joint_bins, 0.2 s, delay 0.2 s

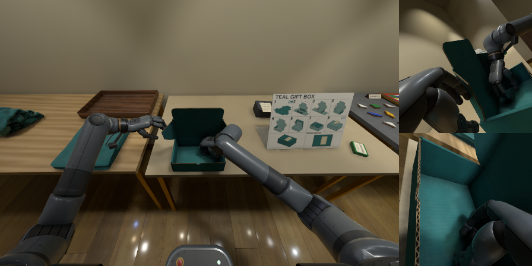R joints 27 31 -41 105 41 -68 1, 548 -44 800, -3 -5 -100, 63 77 -6, 28, tips 17 23 123, 25 67 124, 6 70 124, -15 70 121. L joints 14 35 4 105 95 -72 -52, 568 185 939, 22 -53 -82, -30 76 -57, 39, tips 17 -19 123, 26 -73 124, 6 -75 124, -15 -76 121. Torso joints 622. Base. Head 0 45. Camera 129 1 1380, 71 0 -71, 0 -100 0

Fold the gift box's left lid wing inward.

128 128 128 128 128 128 128 94 128 128 128 128 129 128 128 129 128 128 128 128 119 120 120 143 104 153 146 109 128 128 128 128 127 129 128 128 128 128 128 128 128 128 128 128 128 128
